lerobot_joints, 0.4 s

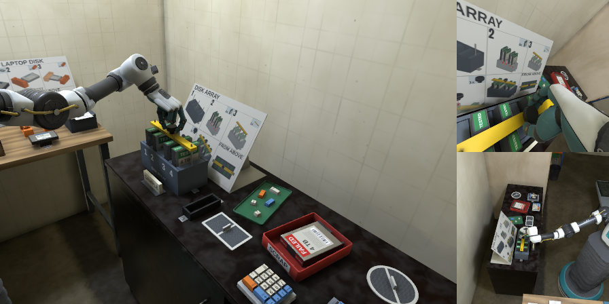R joints 63 8 36 -32 -88 73, 645 -412 195, 0 0 -100, 15 -99 0, 34, tips 15 23 124, 24 72 125, 7 72 125, -10 40 59, -22 40 53. Torso joints 381. Base. Camera -210 -887 638, 84 26 -48, 32 -95 6
{"j1.pos": 63.4, "j2.pos": 7.6, "j3.pos": 36.1, "j4.pos": -32.1, "j5.pos": -88.0, "j6.pos": 73.2, "grip.pos": 35, "thumb_x.pos": 15.4, "thumb_y.pos": 23.4, "thumb_z.pos": 124.1, "index_x.pos": 24.0, "index_y.pos": 72.0, "index_z.pos": 125.3, "middle_x.pos": 6.5, "middle_y.pos": 72.0, "middle_z.pos": 125.1, "ring_x.pos": -9.5, "ring_y.pos": 39.7, "ring_z.pos": 58.6, "little_x.pos": -21.6, "little_y.pos": 39.5, "little_z.pos": 53.1, "t1.pos": 380.6, "forward.pos": 0.0, "left.pos": 0.0, "turn_left.pos": 0.0}

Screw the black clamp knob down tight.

{"j1.pos": 51.3, "j2.pos": 12.8, "j3.pos": 61.6, "j4.pos": -13.0, "j5.pos": -82.2, "j6.pos": 34.9, "grip.pos": 41, "thumb_x.pos": 15.4, "thumb_y.pos": 20.3, "thumb_z.pos": 124.1, "index_x.pos": 24.1, "index_y.pos": 74.6, "index_z.pos": 125.3, "middle_x.pos": 6.6, "middle_y.pos": 73.7, "middle_z.pos": 125.1, "ring_x.pos": -9.5, "ring_y.pos": 39.7, "ring_z.pos": 60.2, "little_x.pos": -21.2, "little_y.pos": 39.5, "little_z.pos": 55.1, "t1.pos": 380.5, "forward.pos": 0.1, "left.pos": 0.1, "turn_left.pos": 0.0}
